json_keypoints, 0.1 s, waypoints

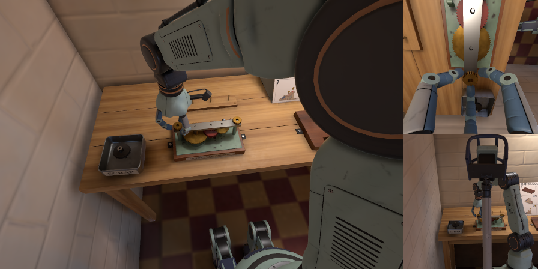R 401 228 114, 0 1 -100, -88 48 0, 34, tips 0 -24 146, 21 12 147, -22 12 147. Base. Camera 52 200 575, 55 -8 -83, -14 -99 0
{"arm": {"points": [401.3, 226.8, 233.6, 424.7, 215.0, 113.5, 377.7, 240.6, 113.7], "thumb": [0.0, -24.5, 146.5], "index": [21.4, 12.2, 147.2], "middle": [-22.0, 12.2, 146.8]}, "base": [0.0, 0.0, 0.000]}

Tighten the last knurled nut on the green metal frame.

{"arm": {"points": [400.0, 227.2, 234.2, 416.2, 230.9, 114.3, 385.6, 225.7, 114.1], "thumb": [0.0, -19.5, 146.5], "index": [15.4, 9.2, 146.2], "middle": [-17.0, 10.2, 146.8]}, "base": [0.1, -0.2, -0.001]}
